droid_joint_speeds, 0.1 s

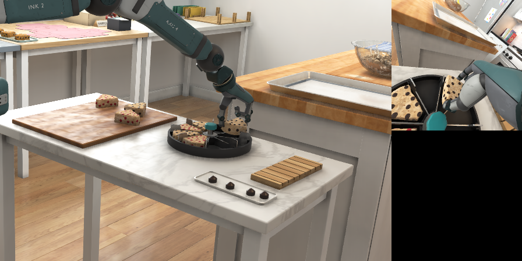R joints 38 72 50 19 21, 691 -462 68, 18 13 -98, 58 -81 0, 39, tips 15 8 124, 15 82 126, 7 44 69. Torso joints 670. Base. Camera -882 -834 534, 91 28 -30, 32 -94 8

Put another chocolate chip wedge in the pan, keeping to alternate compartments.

[0.01, 0.16, -0.12, -0.03, -0.01, 0.63, 0.000, 0.000, 0.000, 0.000, 0.000, 0.000, 0.000, -0.004, 0.010, 0.000, 0.000, 0.000, 0.00]
